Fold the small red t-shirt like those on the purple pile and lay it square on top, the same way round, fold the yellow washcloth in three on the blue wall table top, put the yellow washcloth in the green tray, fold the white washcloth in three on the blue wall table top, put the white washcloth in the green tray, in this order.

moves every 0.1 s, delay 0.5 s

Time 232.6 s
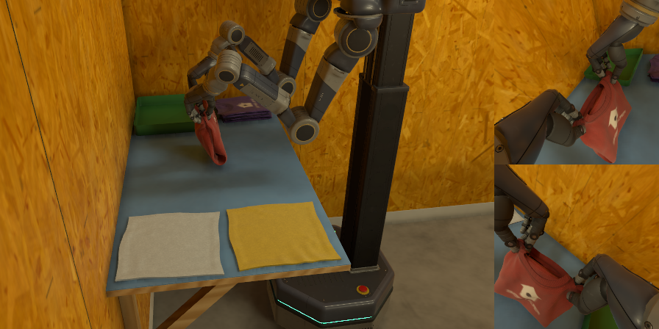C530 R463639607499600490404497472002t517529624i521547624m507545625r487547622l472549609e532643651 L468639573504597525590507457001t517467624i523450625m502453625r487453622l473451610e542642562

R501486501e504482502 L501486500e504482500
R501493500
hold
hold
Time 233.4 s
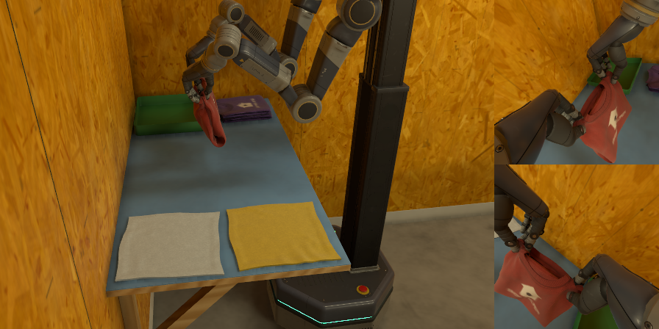C530 R463626607500600491404497472002t517529624i521547624m507545625r487547622l472549609e533630652 L468625573505597525590507457001t517467624i523450626m502453625r487453622l473451610e543628562

B479494483
B464489472
B454487465
B450486462
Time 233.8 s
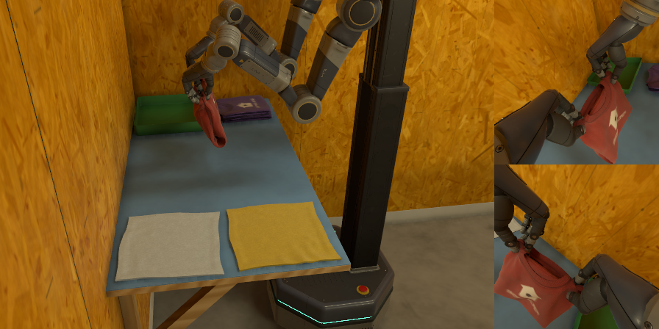C530 R462625607500600491404497472002t517529624i521547624m507545625r487547622l472549609e533630652 L467625573505597525590507457001t517467624i523450626m502453625r487453622l473451610e543628562

B454487464
B463489472
B477493482
hold
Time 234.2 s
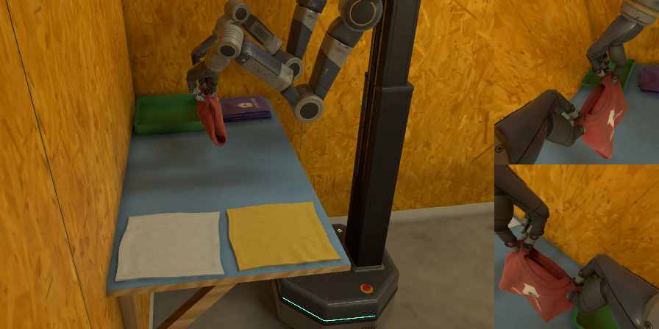C530 R472626619499600491403497478002t517529624i521547624m507545625r487547622l472549609e549630662 L475626585507597525587507452001t517467624i522450626m502453625r487453622l473451610e553628572

hold
hold
hold
hold
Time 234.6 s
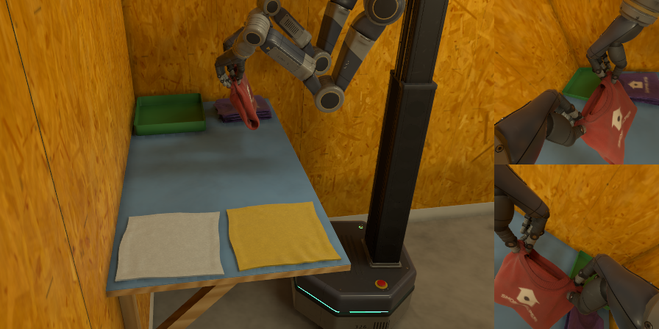C530 R493625640498600490401496487002t516529624i521547624m507545625r487547622l472549609e569630672 L493625605508597523582507443001t517467624i522450626m502453625r487453622l473451610e564628582

R506497502500500501500
hold
hold
hold
